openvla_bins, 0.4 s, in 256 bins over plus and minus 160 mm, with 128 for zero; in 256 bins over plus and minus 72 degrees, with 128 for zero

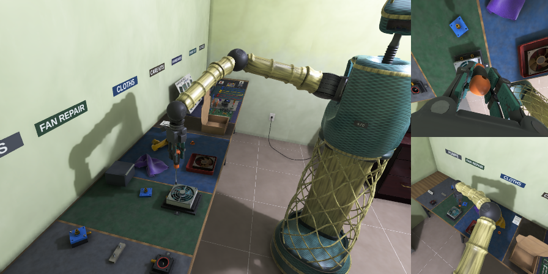R -138 89 1123, -6 88 48, 70 -31 65, 30. Base. Camera 858, 6 -87 -48

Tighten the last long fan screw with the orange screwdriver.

127 129 126 123 198 166 0 128 128 128
